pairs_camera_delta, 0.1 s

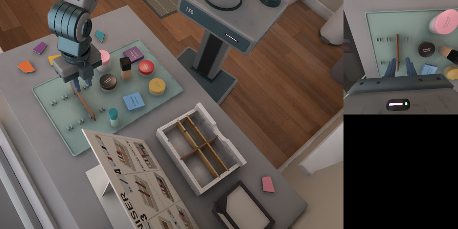R -259 -87 706, -19 49 85, 72 -52 46, 26. Camera 721, 14 -45 -88

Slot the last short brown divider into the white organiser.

position x=-20 y=-3 z=-3 rotation rx=+1.7 ry=+4.3 rz=+2.6
